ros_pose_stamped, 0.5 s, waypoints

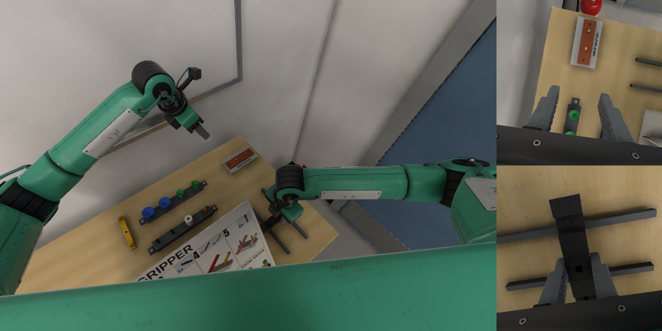R 399 -138 52, 1 1 -100, -85 -53 -1, 28. L 610 87 253, 19 -31 -93, -84 -55 1, 48. Base. Camera 127 -8 742, 57 -6 -82, -10 -99 0
right_pose: {position: {x: 0.3989, y: -0.1380, z: 0.0520}, orientation: {x: -0.874, y: 0.486, z: -0.002, w: 0.005}}
right_gripper: {position: 0.0278}
left_pose: {position: {x: 0.6100, y: 0.0870, z: 0.2532}, orientation: {x: 0.865, y: -0.466, z: 0.162, w: 0.092}}
left_gripper: {position: 0.0476}
base: {forward: 0.0000, left: 0.0000, turn_left: 0.000}

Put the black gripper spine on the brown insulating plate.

right_pose: {position: {x: 0.5754, y: -0.0802, z: 0.0783}, orientation: {x: -0.877, y: 0.480, z: -0.001, w: 0.004}}
right_gripper: {position: 0.0157}
left_pose: {position: {x: 0.6107, y: 0.0875, z: 0.2527}, orientation: {x: 0.865, y: -0.466, z: 0.162, w: 0.092}}
